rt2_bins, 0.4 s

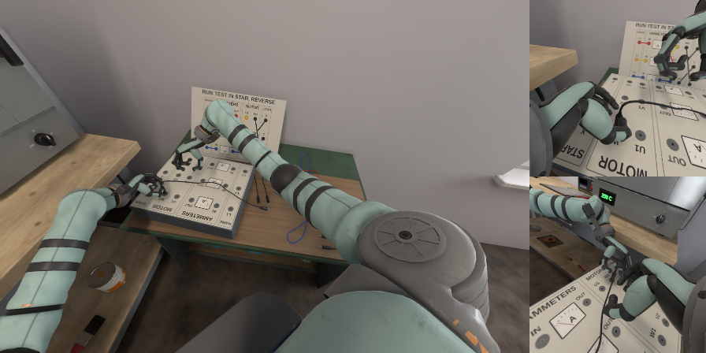R 580 -106 173, -40 25 -88, 53 85 0, 12, tips 14 22 90, 14 57 92, 5 37 63. L 609 -19 115, -17 -74 -66, -98 21 1, 10, tips 14 -23 91, 15 -56 92, 5 -36 62. Base. Head -36 41. Camera 144 -49 612, 50 -44 -75, -57 -81 9

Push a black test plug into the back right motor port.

0 128 128 128 128 128 128 217 128 128 128 128 128 128 128 128 128 127 127 128 128 128 128 247 128 124 128 128 133 128 128 128 128 128 128 128 128 128
